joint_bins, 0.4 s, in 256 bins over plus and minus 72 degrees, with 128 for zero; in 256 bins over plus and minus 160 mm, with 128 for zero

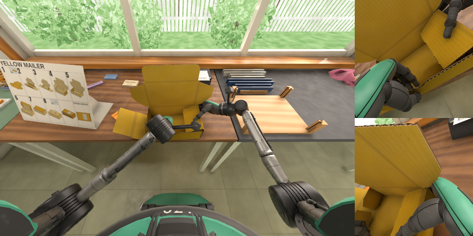R joints 21 20 -11 87 77 -65 21, 518 -78 843, -27 88 -40, 95 18 -24, 96, tips 20 -11 122, 20 105 125, 4 107 125, -13 107 122, -28 103 103. L joints 21 19 -47 124 -5 -99 54, 399 34 834, -4 -1 -100, -100 -9 4, 9, tips 14 -33 123, 20 -57 124, 2 -57 122, -13 -55 120, -27 -58 109. Torso joints 254. Base. Head 0 45. Camera 129 0 1300, 62 0 -79, -1 -100 0

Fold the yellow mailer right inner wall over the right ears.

128 128 128 128 128 128 128 231 128 128 128 129 128 128 128 128 128 128 128 128 129 129 127 127 113 108 124 91 131 152 164 129 146 129 129 109 128 129 108 130 128 107 129 128 110 128 128 128 128 128 128 128
